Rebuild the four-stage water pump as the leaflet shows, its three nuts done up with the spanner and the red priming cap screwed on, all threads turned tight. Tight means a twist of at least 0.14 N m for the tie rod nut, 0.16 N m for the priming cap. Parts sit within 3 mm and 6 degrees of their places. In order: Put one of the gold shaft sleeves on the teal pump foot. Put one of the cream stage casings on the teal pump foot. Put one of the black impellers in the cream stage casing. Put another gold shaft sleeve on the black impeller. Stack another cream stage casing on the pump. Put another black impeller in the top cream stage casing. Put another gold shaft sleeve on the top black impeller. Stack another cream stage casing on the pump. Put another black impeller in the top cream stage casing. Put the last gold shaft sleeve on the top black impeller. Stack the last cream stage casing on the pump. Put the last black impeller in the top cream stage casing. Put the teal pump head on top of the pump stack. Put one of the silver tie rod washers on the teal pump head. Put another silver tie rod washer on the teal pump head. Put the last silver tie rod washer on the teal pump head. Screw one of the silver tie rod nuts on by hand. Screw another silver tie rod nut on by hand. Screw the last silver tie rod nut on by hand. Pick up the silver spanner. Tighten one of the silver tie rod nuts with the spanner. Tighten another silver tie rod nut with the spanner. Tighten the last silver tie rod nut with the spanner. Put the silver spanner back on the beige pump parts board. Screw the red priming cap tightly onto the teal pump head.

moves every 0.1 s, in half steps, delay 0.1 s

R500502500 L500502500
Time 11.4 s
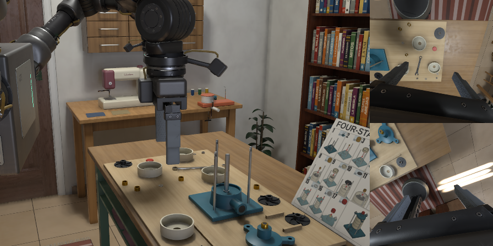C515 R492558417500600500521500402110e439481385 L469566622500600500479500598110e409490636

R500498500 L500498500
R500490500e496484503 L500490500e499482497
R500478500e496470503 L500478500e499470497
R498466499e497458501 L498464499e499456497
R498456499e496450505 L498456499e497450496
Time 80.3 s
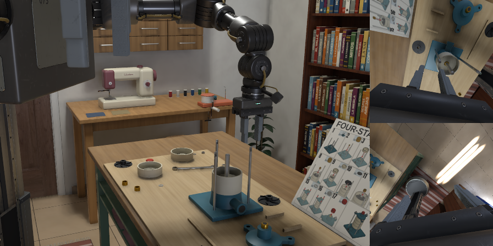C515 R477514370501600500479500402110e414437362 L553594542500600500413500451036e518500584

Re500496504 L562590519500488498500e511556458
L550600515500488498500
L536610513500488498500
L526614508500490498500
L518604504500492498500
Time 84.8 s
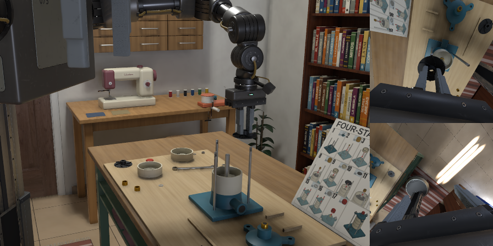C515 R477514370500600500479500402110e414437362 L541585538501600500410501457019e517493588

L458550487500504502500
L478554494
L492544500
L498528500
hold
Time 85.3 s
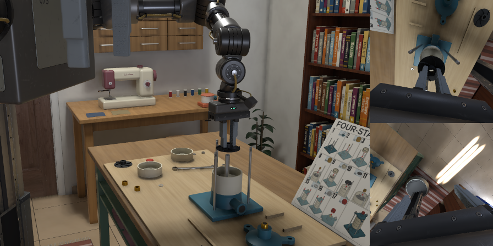C515 R477514370500600500479500402110e414437362 L531595535500600500409501459019e517498587

hold
hold
hold
L500508500498502500500
L500516500498506500500
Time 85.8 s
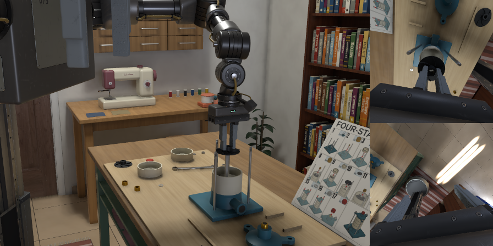C515 R477514369500600500479500402110e414437362 L531596535500600500409500459019e517499587

L500520502
L500520500
L500530500
L500542500
L500556500
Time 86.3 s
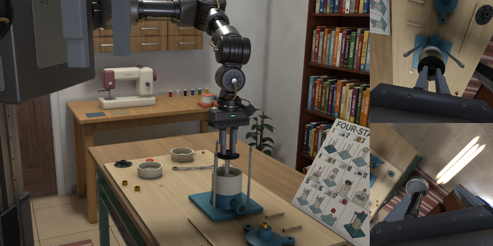C515 R477514370501600500479500402110e414437362 L531602535500600499408500462019e517504586

L500562500
L500560500
L500550500
L500536500
L500524500
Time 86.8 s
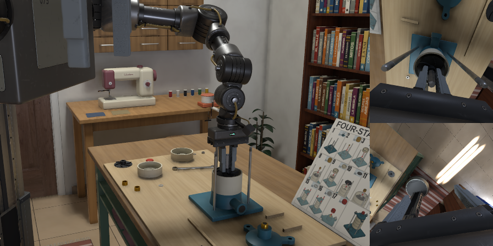C515 R477514370500600500479500402110e414437362 L531615535500600499408500462019e517513584

hold
L500506500
hold
L500502500
hold
L500502500500500500514
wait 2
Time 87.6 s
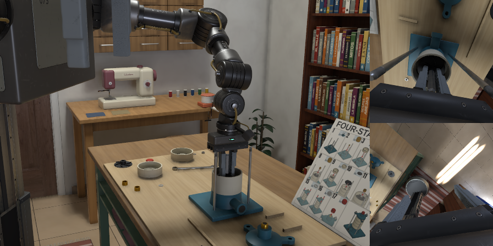C515 R477514369500600500479500402110e414437362 L531617535500600499408500462019e517514584

hold
hold
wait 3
L500492500
L500472500
L500446500
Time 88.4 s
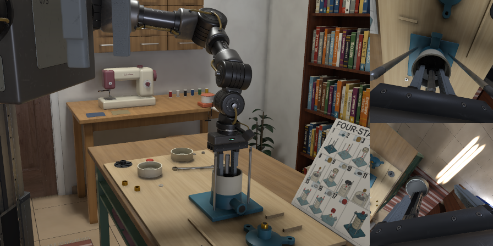C515 R477514370500600500479500402110e414437362 L531616535500600499408500462033e517513584

L500426500e500436516
L500416500e498430516
L498418502e498432516
L488430506
L472446512
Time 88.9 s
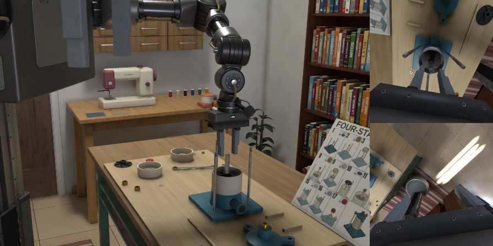C515 R477514369500600500479500402110e414437362 L530597535501600499408501462033e517498588

L452472519
L434496527500498500500
L420520533500496502500
L413540537
L411552537500498502500e488532532
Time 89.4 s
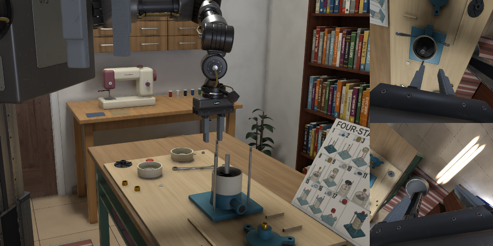C515 R477514369500600500479500402110e414437362 L518592540501600499408501461033e514497595

L409558537500498500500e488536528
L407560537500496500500
L409560537
L407562539
L407560537500498500500
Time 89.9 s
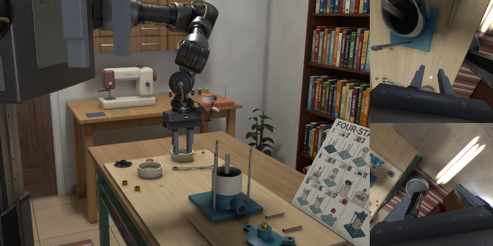C515 R477514369500600500479500402110e414437362 L495606550501600499409500458033e511509602

L409560537500496500500
L409562537502496502500e476564518
L411560535
L418554533500498500500e451568535
L430552529e441562545
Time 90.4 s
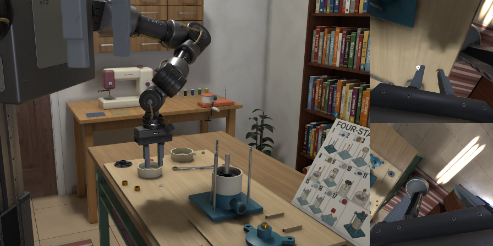C515 R477514370500600500479500402110e414437362 L473620559500600500410500456033e504527607

L446552523500498500500
L466546516500498500500
L484536508
L496524502
L502514500
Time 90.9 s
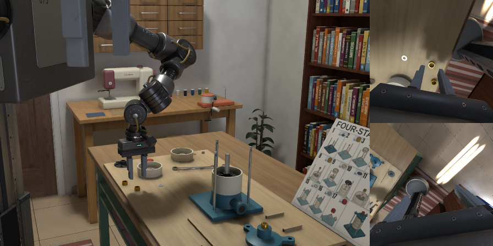C515 R477514370501600500479500402110e414437362 L461632564500600500411500455033e492539615

hold
hold
hold
hold
L498522500
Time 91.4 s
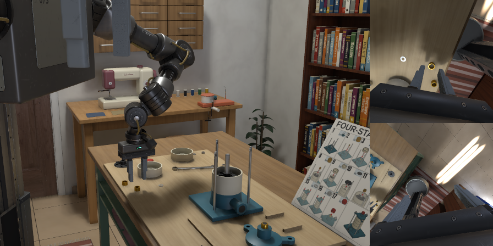C515 R477514370500600500479500402110e414437362 L461633564500600500411500455033e491540616

L498540502
L498544504
L500534502
L500520500
L500510500
